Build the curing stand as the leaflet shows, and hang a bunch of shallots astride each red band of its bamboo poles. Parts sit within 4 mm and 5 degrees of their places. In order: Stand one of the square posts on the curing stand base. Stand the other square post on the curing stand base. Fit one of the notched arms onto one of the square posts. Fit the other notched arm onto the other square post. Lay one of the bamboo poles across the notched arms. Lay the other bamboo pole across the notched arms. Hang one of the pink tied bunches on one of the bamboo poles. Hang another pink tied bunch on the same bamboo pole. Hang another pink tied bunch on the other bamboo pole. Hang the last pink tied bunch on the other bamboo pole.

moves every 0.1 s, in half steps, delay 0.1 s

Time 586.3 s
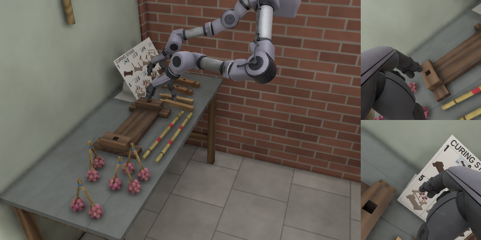C534 R459730693500600500407500538096t515488623i526605624m505606625r484606622l460602603e559652693 L473699577500600500593500462096t515512623i526395624m505394625r484394622l460398603e566643526

hold
R501504514502504504500t500503501i500497501m500496500r500496500l501497501 L502504501t500497501i500503501m500504500r500504500l501503501
R505510538507510511500t500507501i499493501m500493500r501493500l501495503 L506512502500502500500t500493501i499507501m500507500r501507500l501505503
R513516563512518517500t500510501i499490501m500490500r501490500l501493503 L509518505500504500500t500490501i499510501m500510500r501510500l501507503
R518518579514522524500t500511500i499490500m500490500r501490500l501494503 L512524507500506500500t500489500i499510500m500510500r501510500l501506503
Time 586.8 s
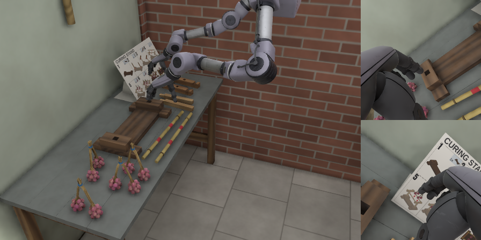C534 R460732700493600504410492544088t515495624i525598626m505599625r485599622l461597606e562655693 L474701578500600500592500461088t515505624i525402626m505401625r485401622l461403606e567645528

R521516585516520528500t500510500i499491500m500489500r501490500l501495502 L512526507500506500500t500490500i499509500m500511500r501510500l501505502
R526514591516518531500t500510500i499490500m500489500r501490500l501494502 L515532507500508500500t500490500i499510500m500511500r501510500l501506502
R533508586516516534500t500510500i499490500m500489500r501490500l502492502 L516534508500508500500t500490500i499510500m500511500r501511500l502508502
R540504587516514537500t500511500i499490500m500489500r501489500l502491501 L518536510500508500500t500489500i499510500m500511500r501511500l502509501
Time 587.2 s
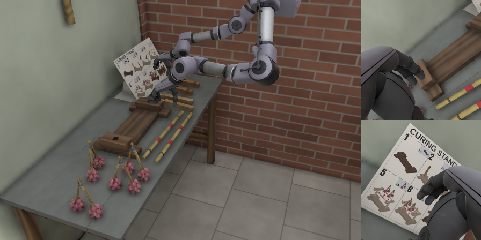C534 R463734716476596515420472552065t515506624i524586626m505587625r486587622l463590608e569660695 L476707579500600500590500457065t515494624i524414626m505413625r486413622l463410608e569648531

R548498581515506536500t500511500i499490500m500489500r501489500l502490501 L518538510500508500500t500495500i499506500m500503500r501506500l502509501
R556492577515500536500t500510500i499490500m500490500r501490500l502491500 L519538508500510500500t500492500m500502500r500505500l502508500
R563488568513494534500t500507500i500495500m500495500r500495500l501495500 L518536510500510500500t500501500i500502500m500502500r500501500l500501500
R569486554512488533500t500502500i500496500m500497500r500496500l501496500 L518534507500508500500t500498500i500504500m500505500r500503500l500502500
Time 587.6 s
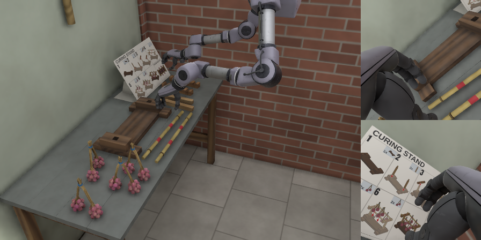C534 R472733733454585525431448551039t515519624i523574626m505573625r487574622l466578609e583668697 L480714581500600500587500451049t515484624i523421626m505420625r486422622l465421609e574653535

R575488541507482526500t500498500m500499500r500498500l501495500 L515532507500506500500t500498500i500503500m500501500l501503500
R578490528503478518500t500504499i500495499m500498499 L513530506500506500500t501485498i499508499m500503499
R565492515502480510500t500501500i500499500m500499500l500499500 L511526506500506500500t500499500i500501500m500502500l500501500
R545492506501484506500t500502500i500499500l500499500e558506527 L509516505t500498500i500501500l500501500
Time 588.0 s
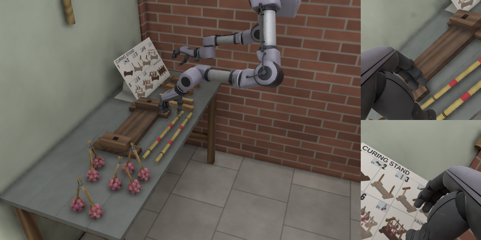C534 R487730741438575521435435540034t515522624i523570625m505571625r487571622l467573609e602674700 L483721582500600500585500447036t516477624i523428625m505424625r487424622l466424609e577657539

R530494499499488504500i500502500e541502526 L506510502500502500500t499505501i500497500
R526494500502490504500e535502524 L504510501500502500500
R527496499502490504500e529504503 L504510501500502500500
R527496499500490503500e522504482 L503510503500502500500l500499500
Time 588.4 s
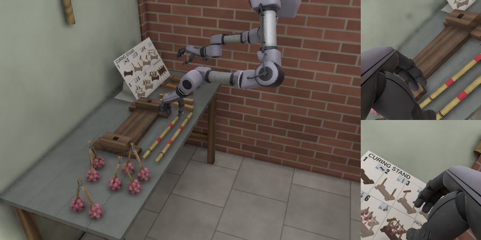C534 R494729740434573517434433533034t515522624i523571625m505571625r487571622l467572609e611674705 L484723583500600500584500445041t515481625i523425625m505425625r487424622l466424609e578658541

R530496499497490500500e520502467 L505510504500504500500
R531496500498490496500 L505510504
R536496501498490493500 L506510502
R536498501498492493500 L506512502500502500500
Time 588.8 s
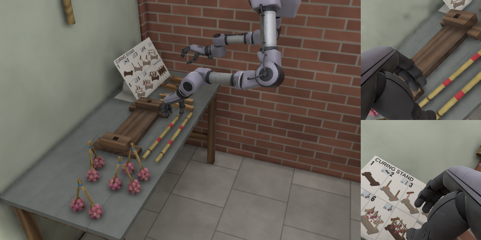C534 R501729740434574510430434528034t515522624i523571625m505571625r487571622l467572609e618675699 L485726584500600500583500443041t515481625i523425625m505425625r487424622l466424609e579659543

R545500498496490492500 L507516504500504500500
R569502495496484486500 L511524506500506500500
R593502494494480479500 L516530508500508500500
R604502493492482472500 L518534510500508500500
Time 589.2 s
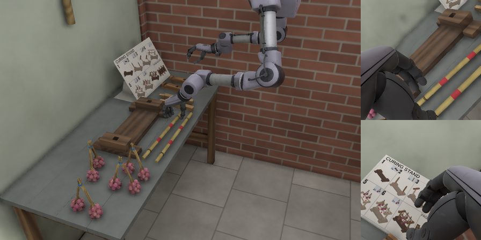C534 R512729739439579502423441523034t515522624i523571625m505571625r487571622l467572609e625675699 L487729585500600500581500441041t515481625i523425625m505425625r487424622l466424609e580660544

R606500494493486468500 L516534508500508500500
R611498498492492465500 L515532507500508500500
R610494502494498464500 L515530507500506500500
R610488505496502461500 L513528506500506500500
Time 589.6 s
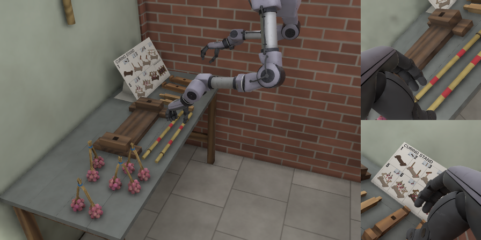C534 R538729738462592493409464519034t515522624i523571625m505571625r487571622l467572609e646670701 L490737586500600500577500436041t515481625i523425625m505425625r487424622l466424609e582663549

R606480510499508460500 L513526506500506500500
R601474513501514462500 L511522506500506500500
R594470515504518467500 L509520505500504500500
R580468516504518473500 L506518505500504500500
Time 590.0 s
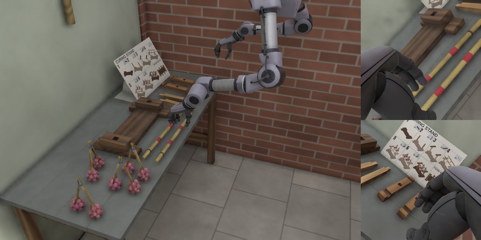C534 R558725740485599494404487526034t515522624i523571625m505571625r487571622l467572609e658665702 L493741587500600500574500433041t515481625i523425625m505425625r487424622l466424609e583664551

R565468515506518477500 L507516504500504500500
R547474513506514484500 L507512504
R532482508503510490500 L504508501499502502500
R516490506502504494500
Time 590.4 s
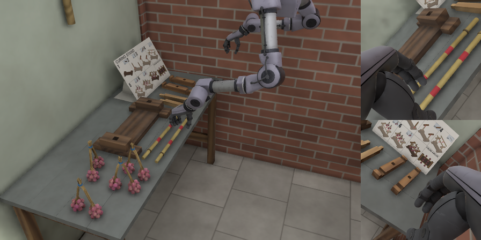C534 R572718743499600499407499537034t515522624i523571625m505571625r487571622l467572609e669658705 L494745588500600500573500431041t515481625i523425625m505425625r487424622l466424609e583665553

hold
L498500499
hold
B500500499
B500502494
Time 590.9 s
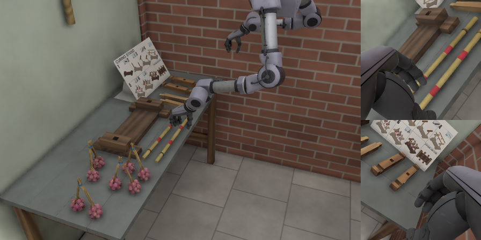C534 R572718743500600500407500537034t515522624i523571625m505571625r487571622l467572609e669658705 L494745588500600500573500431041t515481625i523425625m505425625r487424622l466424609e583665553

B500504487
B501507478
B501509470
R500500500 B502511461
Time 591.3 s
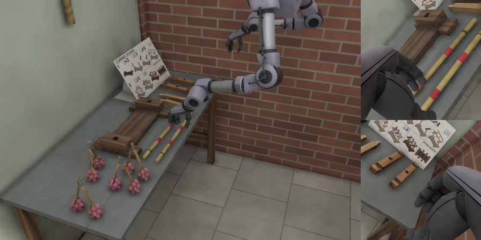C534 R575718743500600500409500540034t515522624i523571625m505571625r487571622l467572609e670658701 L492745591500600500570500429041t515481625i523425625m505425625r487424622l466424609e580665553

B502513454
B502516446
B503518440
B503519434
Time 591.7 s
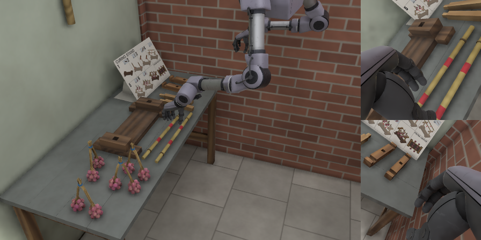C534 R585718742500600500414500552034t515522624i523571625m505571625r487571622l467572609e675658688 L484745601499600500561500421041t515481625i523425625m505425625r487424622l466424609e566665552

B504521428
B504522424
B504523422
B504524417
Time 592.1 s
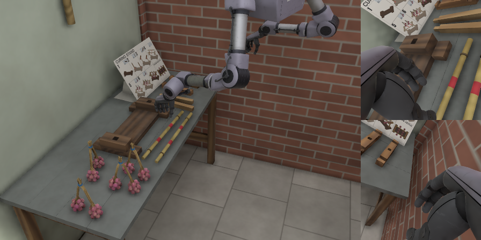C534 R603718736500600500428500570034t515522624i523571625m505571625r487571622l467572609e678657660 L472745622499600500541500409041t515481625i523425625m505425625r487424622l466424609e538665557

B504524415
B504525413
B505526412
B505526411
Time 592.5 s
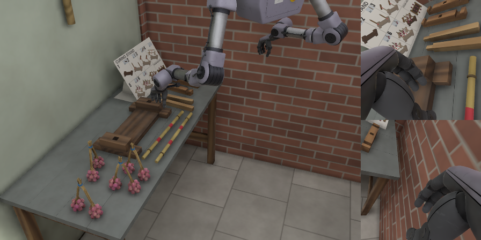C534 R619718727500600500445500583034t515522624i523571625m505571625r487571622l467572609e677657640 L466745643499600500521500402041t515481625i523425625m505425625r487424622l466424609e520665564

B505525412
B504525413
B504524418
B504523421
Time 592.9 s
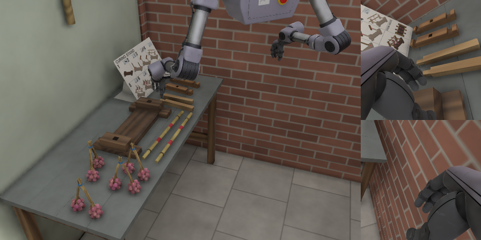C534 R634718712500600500467500595034t515522624i523571625m505571625r487571622l467572609e668657614 L465745669499600500496500400041t515481625i523425625m505425625r487424622l466424609e497665579

B504522423
B503521428
B503519435
B503517441
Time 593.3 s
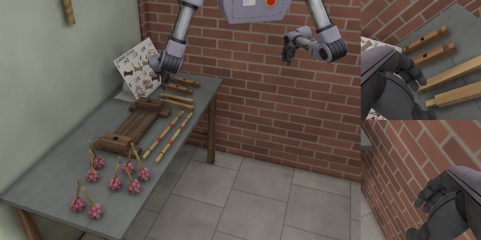C534 R643718696500600500489500599034t515522624i523571625m505571625r487571622l467572609e655657593 L470745691499600500474500403041t515481625i523425625m505425625r487424622l466424609e481665596

B502515448
B502514453
B501511461
B501509468
